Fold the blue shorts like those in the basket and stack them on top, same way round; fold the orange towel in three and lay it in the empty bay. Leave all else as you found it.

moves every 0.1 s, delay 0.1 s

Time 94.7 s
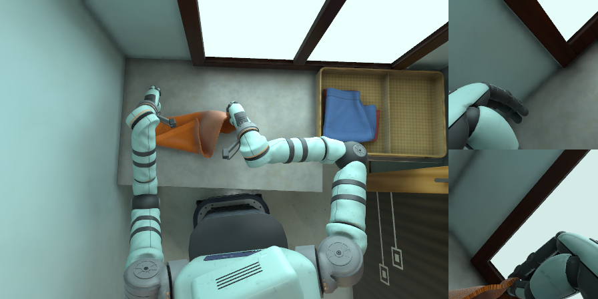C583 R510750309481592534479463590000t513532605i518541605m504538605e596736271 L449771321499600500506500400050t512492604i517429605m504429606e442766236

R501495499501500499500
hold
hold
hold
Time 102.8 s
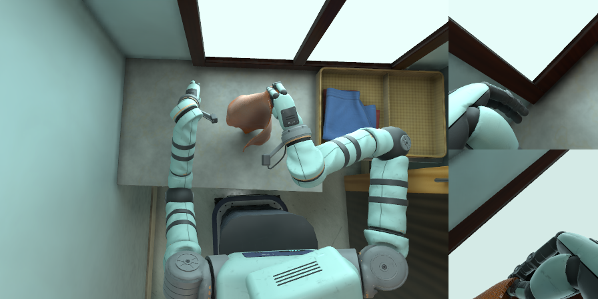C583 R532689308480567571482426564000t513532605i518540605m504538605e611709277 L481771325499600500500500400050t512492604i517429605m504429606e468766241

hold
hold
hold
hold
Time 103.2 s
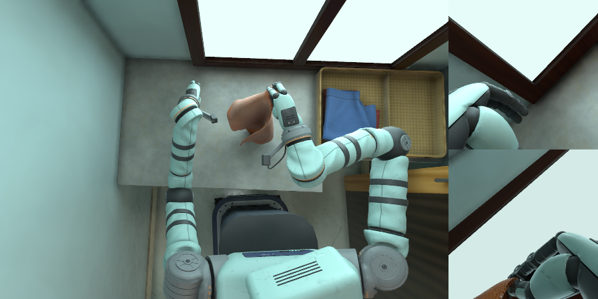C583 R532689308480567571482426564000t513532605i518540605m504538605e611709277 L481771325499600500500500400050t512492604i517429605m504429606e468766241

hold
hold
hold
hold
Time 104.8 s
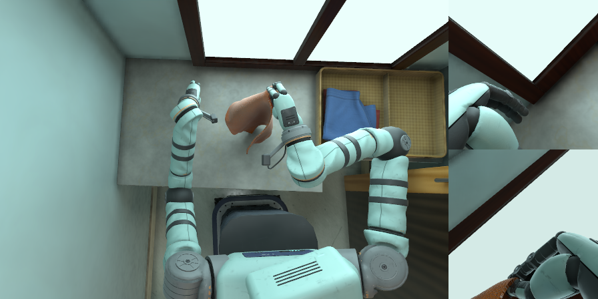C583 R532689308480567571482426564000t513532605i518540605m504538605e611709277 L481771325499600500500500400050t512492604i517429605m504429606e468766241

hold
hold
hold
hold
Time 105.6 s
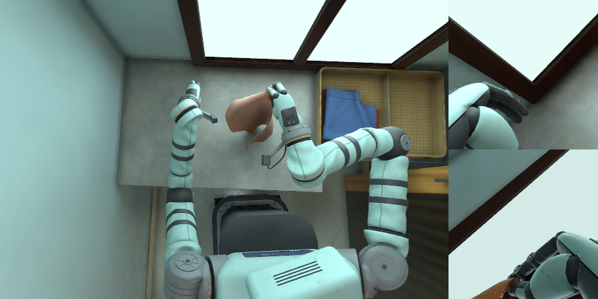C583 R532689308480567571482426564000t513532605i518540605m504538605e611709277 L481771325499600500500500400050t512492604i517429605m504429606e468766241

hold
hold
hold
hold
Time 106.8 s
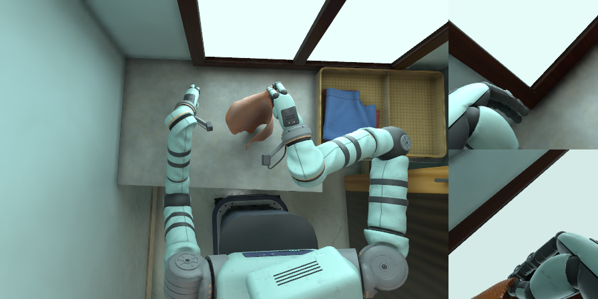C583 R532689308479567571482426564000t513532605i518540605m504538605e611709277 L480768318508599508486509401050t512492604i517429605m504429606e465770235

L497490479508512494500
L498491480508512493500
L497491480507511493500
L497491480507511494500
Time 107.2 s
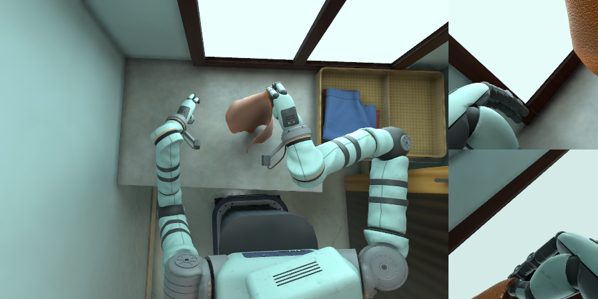C583 R532689308480567571482426564000t513532605i518540605m504538605e611709277 L479765311518597517472521406050t512492604i517429605m504429606e460773226

R501498499 L498491480507512494500
L498491479507512493500
L497491479507512493500e495505484
L497491480507512493500
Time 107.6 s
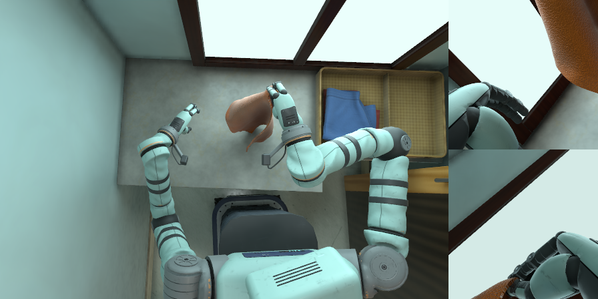C583 R532689308480567571482426564000t513532605i518540605m504538605e611709277 L479761302531592523459535416050t512492604i517429605m504429606e456776218

L498491481507512494500
L498491480507512494500
L498491480507512493500
L498492480507511493500
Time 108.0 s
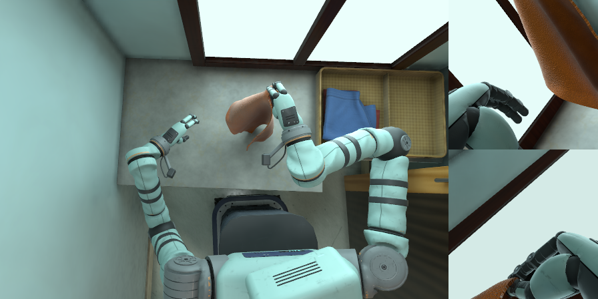C583 R532689308480567571482426564000t513532605i518540605m504538605e611709277 L478757294544586527449548429050t512492604i517429605m504429606e453777211

L498492481507511494500
L499493485506510495500e499501494
L499495489504507496500
L500496494
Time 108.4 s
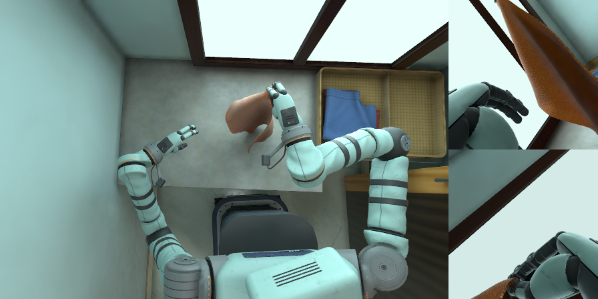C583 R532689308480567571482426564000t513532605i518540605m504538605e611709277 L477755288554580527444558441050t512492604i517429605m504429606e452777207

hold
hold
L501499499
hold
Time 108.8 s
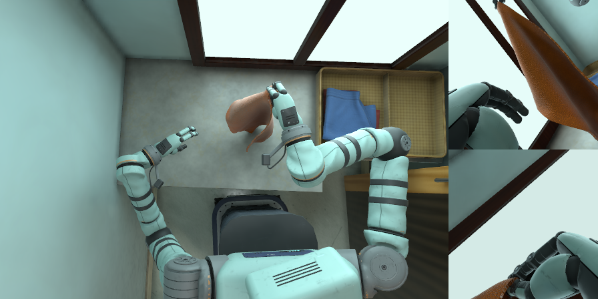C583 R532689308480567571482426564000t513532605i518540605m504538605e611709277 L477755287554579527444558441050t512492604i517429605m504429606e452777207

hold
hold
L502499499
hold
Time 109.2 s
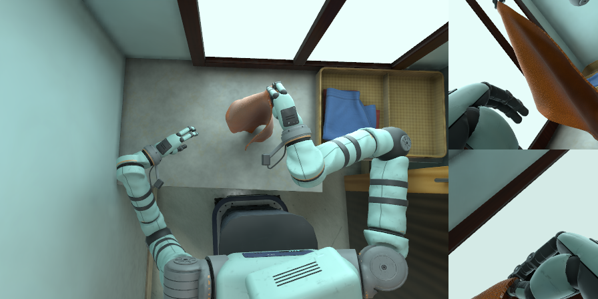C583 R532689308480567571482426564000t513532605i518540605m504538605e611709277 L477755287554579527444558441050t512492604i517429605m504429606e452777207

hold
hold
hold
hold
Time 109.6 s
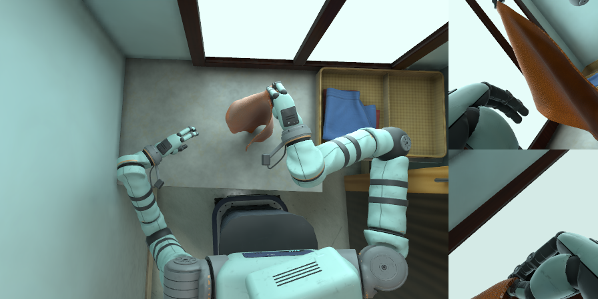C583 R532689308480567571482426564000t513532605i518540605m504538605e611709277 L477755287554579527444558441050t512492604i517429605m504429606e452777207

hold
hold
hold
R500498500 L501500499499499498500t500504500i500496500m500496500
R500498501501501500500 L502501499498497496500t500505500i500495500m500495500
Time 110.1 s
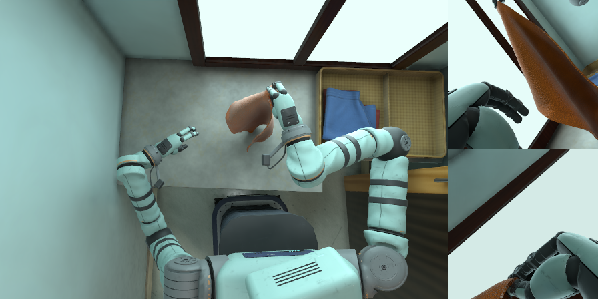C583 R532689308480567571482426564000t513532605i518540605m504538605e611709277 L477755287555579527445559441052t512493604i517428605m504428606e452777207

R500498502502503500500 L503503500497494494500
R499498502502504500500 L503505500497493492500
R499498503502504500500 L503505499496492491500
R499498503502503500500 L504505499495492491500
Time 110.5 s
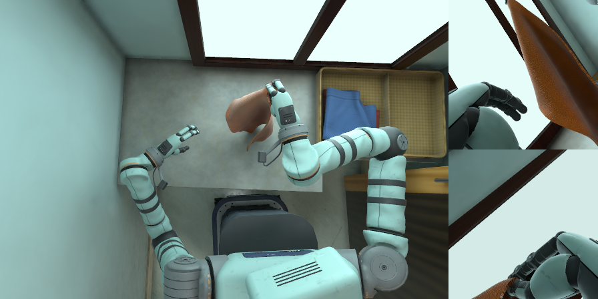C583 R531688310483565574485424563000t513532605i518540605m504538605e608709277 L479757288561574529458561433060t512497604i517424605m504425606e458780203

R499498503502503500500 L504505499496492492500e513505490
R499498503502504500500 L504505500496492492500e507503488
R499498504502504500500 L504505500496492492500e503502486
R498497504502504501500 L503505499496492491500e502501485
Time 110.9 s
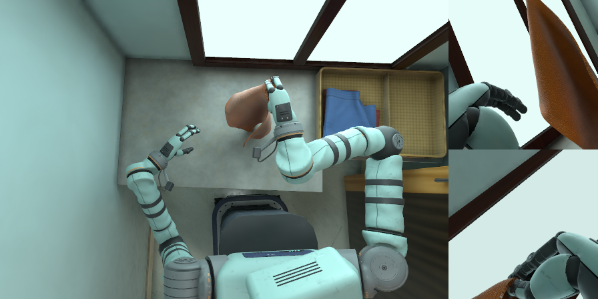C583 R530688312488563577489422562000t513532605i518540605m504538605e606709278 L480760288567567532477560424060t512497604i517424605m504424606e462782198

R498498503502504501500 L503505499496492491500e502501485
R499498503502504500500 L503505499496493492500e502501486
R499498503501503500500 L504505499496493492500e502501487
R499498503502503500500 L504505500496492491500e502500486
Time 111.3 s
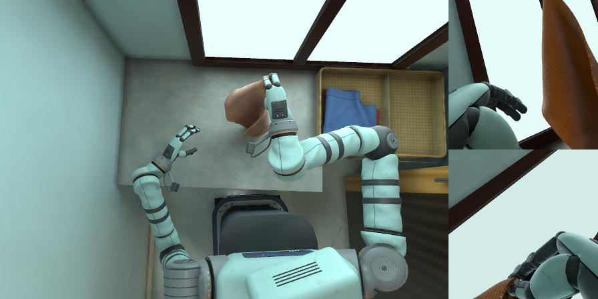C583 R529688314492561579492421561000t513532605i518540605m504538605e603709278 L482763288572560536494557418060t512497604i517424605m504424606e463782191

R499498504502504500500 L504505500495492491500e502500486
R499498503502504500500 L504505499495492492500e502500487
R499498503502504500500 L504505499496492492500e502500487
R499498504502504501500 L504505499496492491500e502500488
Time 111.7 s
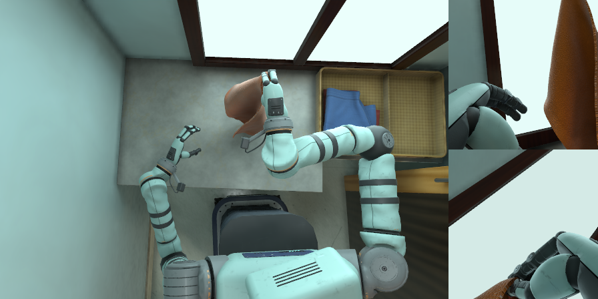C583 R529688317497559581496419559000t513532605i518541605m504538605e600709278 L483766289574552541512551415060t512497604i517424605m504424606e464782185

R499498504502503501500 L503505499496492491500e502499489
R499498503502503500500 L504506499496492492500e502499490
R499497503502504500500 L504505499496492492500e503499491
R499498503501504500500 L504505499496493492500e504499492
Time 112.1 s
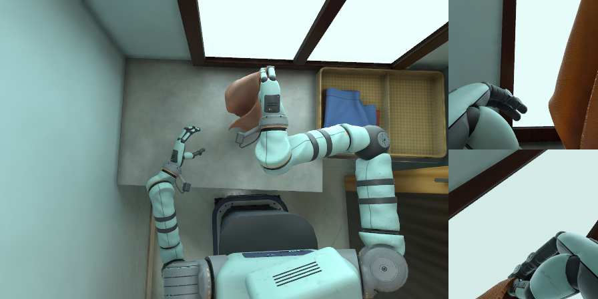C583 R528687319501557582499418557000t513532605i518541605m504538605e597709278 L484768289575546547526544414060t512497604i517424605m504424606e465782180

R499498504502504500500 L504505500496493492500e506500493
R499498504502503500500 L504505500495492491500e508500493
R499498504502503500500 L504505499495492491500e509501493
R499497503502504501500 L505505499496492492500e511501494
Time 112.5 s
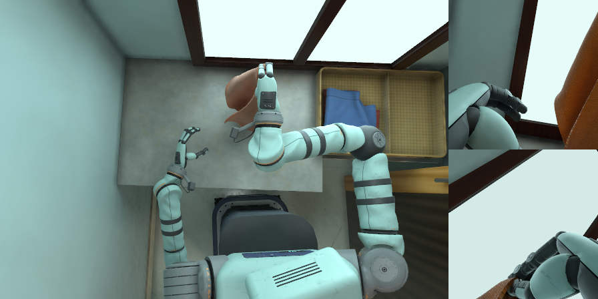C583 R527687321505555583502416555000t513532605i518541605m504538605e595708278 L486771289575540552542533415060t512497604i517424605m504424606e468781176

R499498503502504501500 L504505499496492492500e513501495
R498498503502503500500 L504505499496492491500e515501495
R499498503502504500500 L504505499496492491500e517501496
R500498504502504500500 L505505499496492492500e518500497
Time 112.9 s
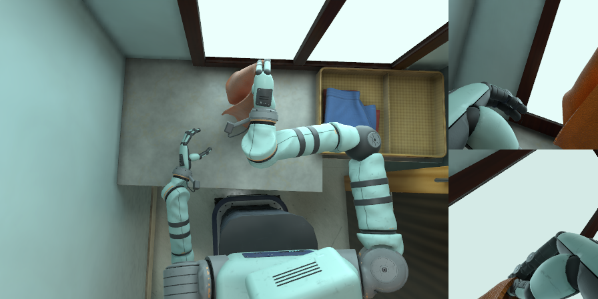C583 R526687323510553584505415552000t513532605i518541605m504538605e591708278 L487774289573533559555521420060t512497604i517424605m504424606e474782173

R499498504501503500500 L505505500495492492500e519500498
R499498503501503500500 L504505499495492492500e520500498
R499498503502504500500 L504505499496493492500e521500498
R499498504502504501500 L504505499496493492500e520499499
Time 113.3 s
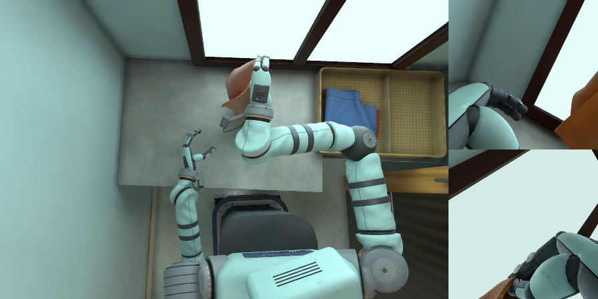C583 R526687325515551585508414550000t513532605i518541605m504538605e589707277 L489776290570528566566508426060t512497604i517424605m504424606e483782172

R499498503502503501500 L504504500496494493500e517499500
R499498501 L503502499498495495500e512499500
R500498500501501500500
L501499499
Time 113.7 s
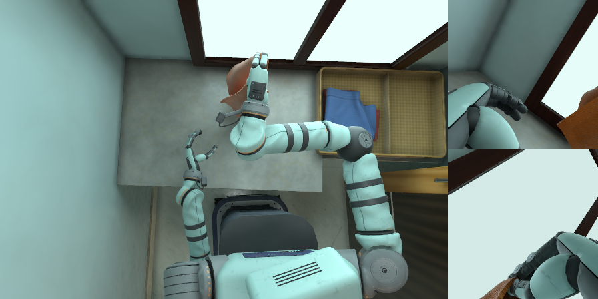C583 R525687327517550585510413548000t513532605i518541605m504538605e587707277 L489778290567525570572500431060t512497604i517424605m504424606e488781171

R501498498500500500500 L501499499499500500500
hold
hold
hold
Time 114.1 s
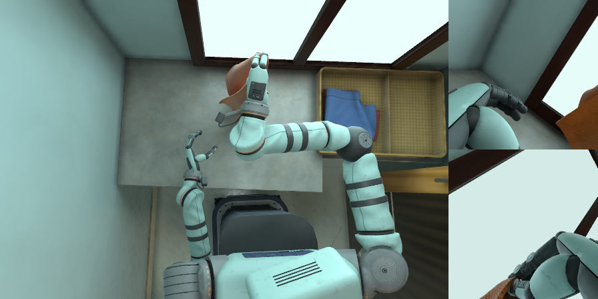C583 R525686327517550585510413549000t513532605i518541605m504538605e587707277 L490778290567526570572500431060t512497604i517424605m504424606e489781172

hold
L500498500
hold
L500498499
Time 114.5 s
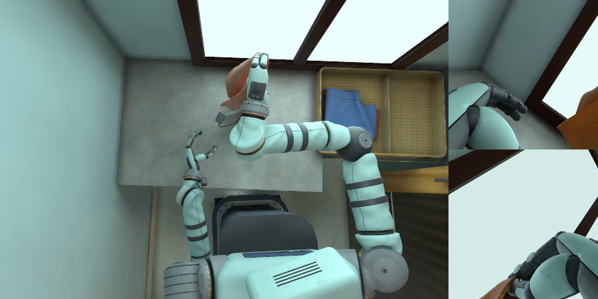C583 R525686327517550585510413549000t513532605i518541605m504538605e587707277 L489778290567526569572500431060t512497604i517424605m504424606e489781172

hold
hold
hold
hold
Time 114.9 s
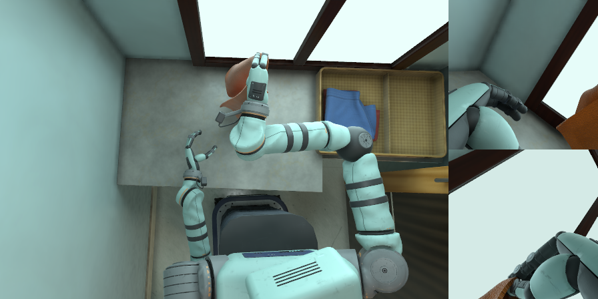C583 R525686327517550585510413549000t513532605i518541605m504538605e587707277 L489778290567526569572500431060t512497604i517424605m504424606e489781172

hold
hold
hold
hold
